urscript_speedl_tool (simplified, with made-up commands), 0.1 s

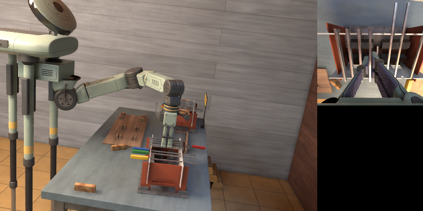R 92 509 1277, 0 100 0, -3 0 -100, 5. Base. Camera 659, 3 26 96, 99 -11 0

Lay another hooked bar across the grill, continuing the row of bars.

speedl(in_tool([0.000, 0.000, 0.000, 0.00, 0.00, 0.00]), a=5)
rq_move(212)
set_base([0.000, 0.000, 0.00])
